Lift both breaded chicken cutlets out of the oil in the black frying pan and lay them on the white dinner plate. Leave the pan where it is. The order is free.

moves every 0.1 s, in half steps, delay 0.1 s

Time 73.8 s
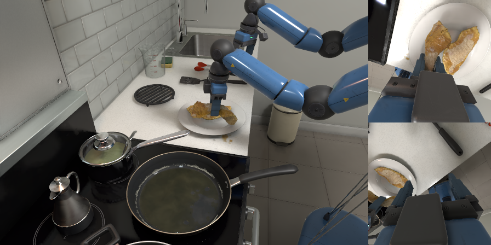C535 R556604510487599505574506567094e633577481 L522628446497600502497498600025e589588402

L495550497496500494500
L495540496
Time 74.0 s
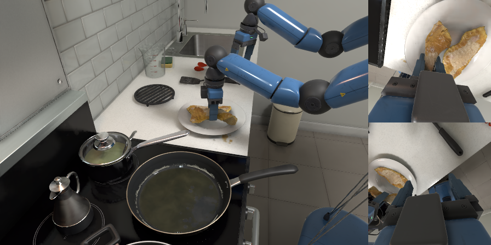C535 R556604510487599505574506567094e633577481 L521634446500600500497500600025e588586402

L499534497500500500500
L499528497500500500540
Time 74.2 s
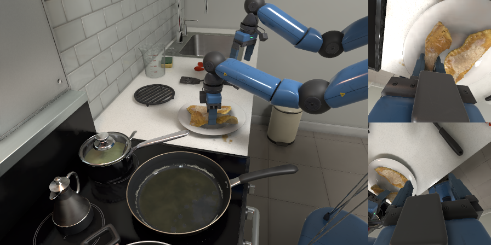C535 R556604510487599505574506567094e633577481 L521639445500600500497500600025e588586402

L498516499500500500540
L500504500500500500540
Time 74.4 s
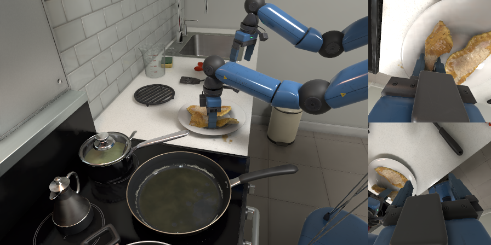C535 R556604510487599505574506567094e633577481 L521640445500600500497500600025e588586402

L500500500500500500540
L500500500500500500540
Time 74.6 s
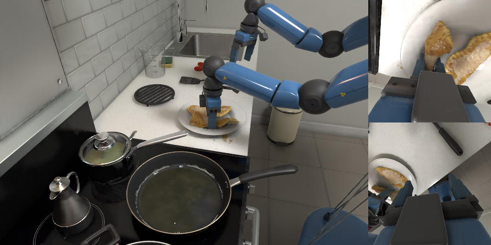C535 R556604510487599505574506567094e633577481 L521640446500600500497500600044e588586402

L500500500500500500539
hold
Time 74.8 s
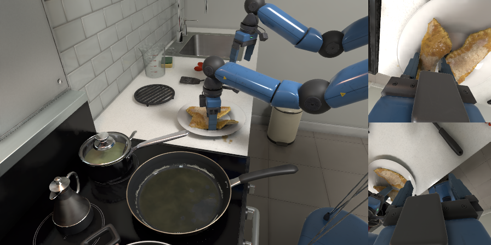C535 R556604510487599505574506567094e633577481 L521640446500600500497500600065e588586402

hold
hold
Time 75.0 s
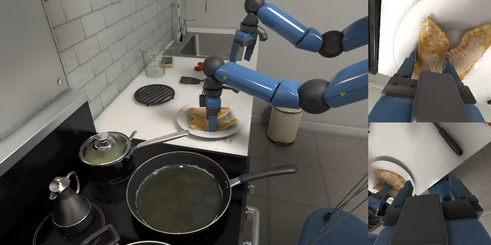C535 R556604510487599505574506567094e633577481 L521640446500600500497500600076e588586402

hold
hold
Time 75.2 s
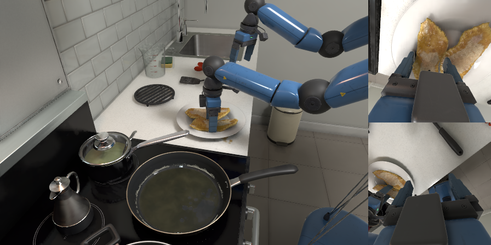C535 R556604510487599505574506567094e633577481 L521640446500600500497500600076e588586402

L501500498
hold
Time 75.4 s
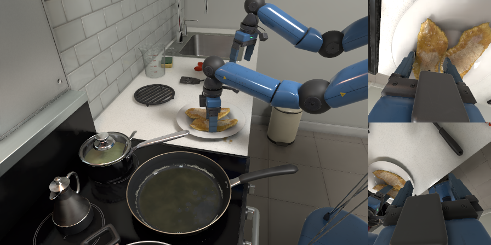C535 R556604510487599505574506567094e633577481 L521640446500600500497500600076e588586402

hold
L500488500500498500518
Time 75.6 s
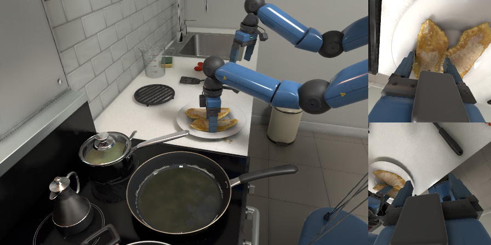C535 R556604510487599505574506567094e633577481 L521640446500600500497500600076e588586402

L500474500
L497456501503500504500
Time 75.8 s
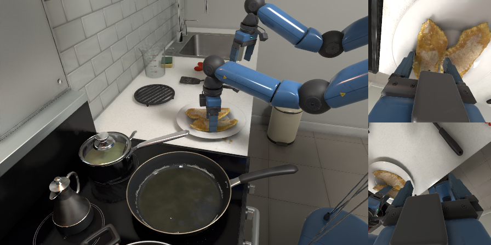C535 R556604510487599505574506567094e633577481 L521637446500600500496500600076e588586402

L496444503505500509500
L492426507509500513500
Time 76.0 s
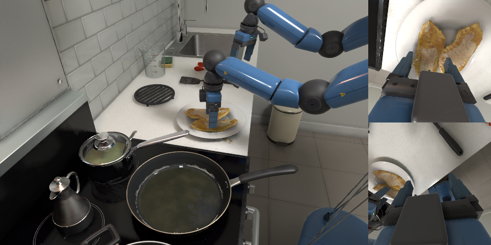C535 R556604510487599505574506567094e633577481 L520631446497600502496498600094e588587402

L487412509512500517500
L485410508513500520500
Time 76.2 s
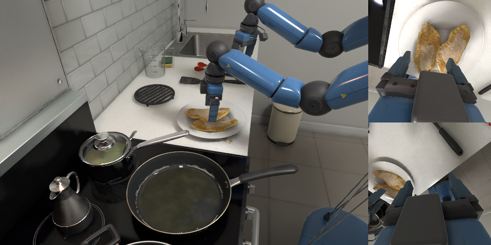C535 R556604510487599505574506567094e633577481 L519619447488599508497492600094e588587401

L489420508511500519500
L493442505507500512500
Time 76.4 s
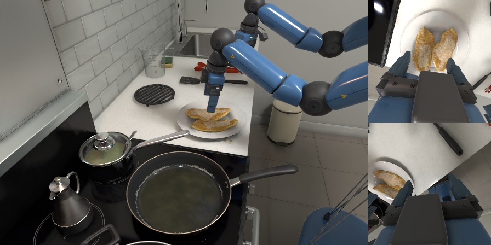C535 R556604510487599505574506567094e633577481 L518612448483598511497488599094e589588401

L494464504505500507500
L496482503
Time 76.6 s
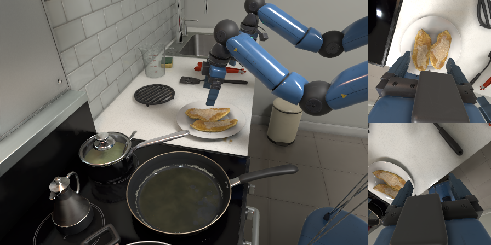C535 R556604510487599505574506567094e633577481 L517608448480597513498486599094e588587401

hold
L500500500
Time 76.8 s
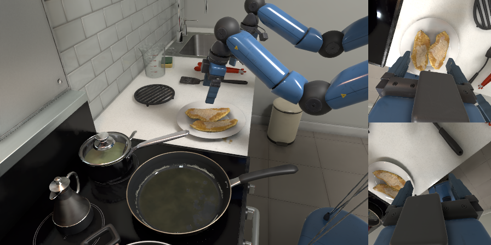C535 R556604510487599505574506567094e633577481 L517608448480597513498486599094e588587402

hold
hold
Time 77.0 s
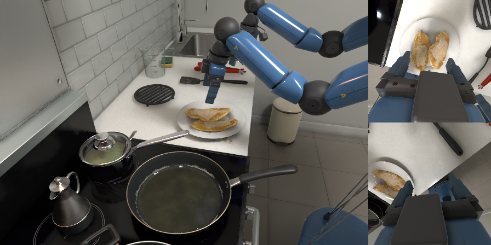C535 R556604510487599505574506567094e633577481 L517608448480597513498486599094e588587402

hold
hold
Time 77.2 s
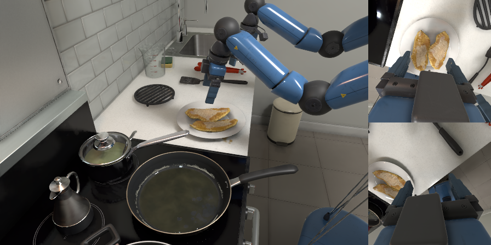C535 R556604510487599505574506567094e633577481 L517608448480597513498486599094e588587402

hold
hold
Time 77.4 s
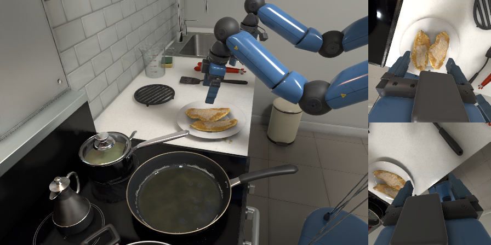C535 R556604510487599505574506567094e633577481 L517608448480597513498486599094e588587402

hold
hold
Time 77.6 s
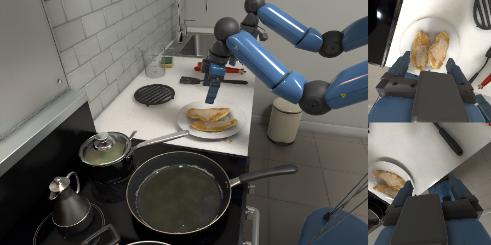C535 R556604510487599505574506567094e633577481 L517608448480597513498486599094e588587402

hold
hold
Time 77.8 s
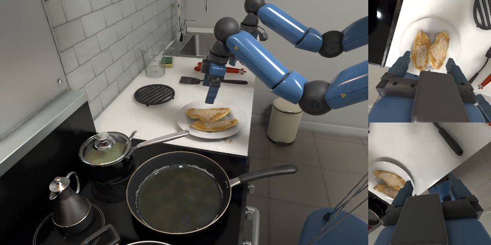C535 R556604510487599505574506567094e633577481 L517608448480597513498486599094e588587402

hold
hold
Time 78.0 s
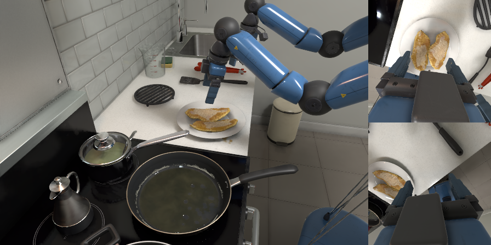C535 R556604510487599505574506567094e633577481 L517608448480597513498486599094e588587402

hold
hold
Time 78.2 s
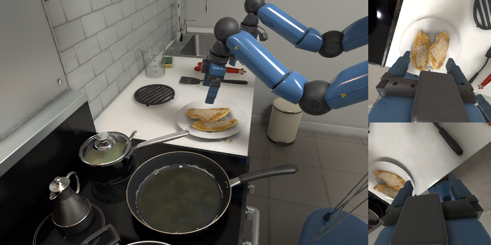C535 R556604510487599505574506567094e633577481 L517608448480597513498486599094e588587402

hold
hold
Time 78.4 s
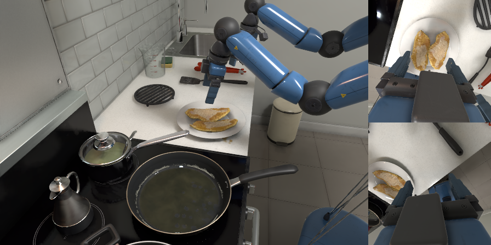C535 R556604510487599505574506567094e633577481 L517608448480597513498486599094e588587402

done
